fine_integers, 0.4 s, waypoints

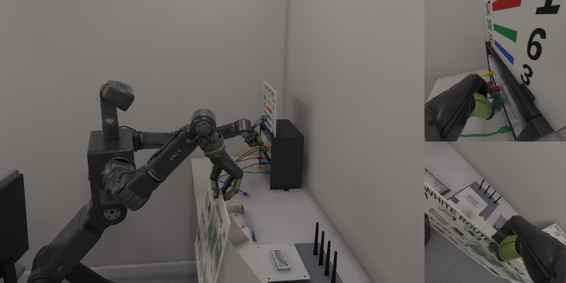R 321 -591 374, -27 1 -96, 96 0 -27, 0, tips 15 36 124, 21 49 125, 4 48 124, -12 45 120, -28 48 109. L 736 256 185, 56 -1 -83, -11 -99 -6, 0, tips 15 -37 124, 16 -59 126, 7 -45 62, -10 -43 56, -22 -42 51. Base. Camera 71 -1679 905, 19 93 -32, 98 -21 -2
32103,-59088,37390,-20717,-20682,2809,0,1509,3608,12417,2104,4865,12509,385,4768,12365,-1187,4550,11979,-2773,4788,10860,73645,25608,18454,-29743,1873,-9027,23,1489,-3687,12390,1561,-5927,12561,675,-4492,6245,-1043,-4327,5607,-2188,-4154,5102,0,0,0

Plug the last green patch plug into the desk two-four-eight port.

32061,-59045,37496,-20711,-20675,2818,0,1401,6327,11207,1884,3111,11719,473,4362,12163,-1114,4197,11784,-2812,4799,10874,74331,24812,18378,-29831,1963,-9134,0,2292,-7406,10287,2458,-2035,10162,672,-4500,6247,-1063,-4356,5594,-2119,-4082,5116,-18,-1,5
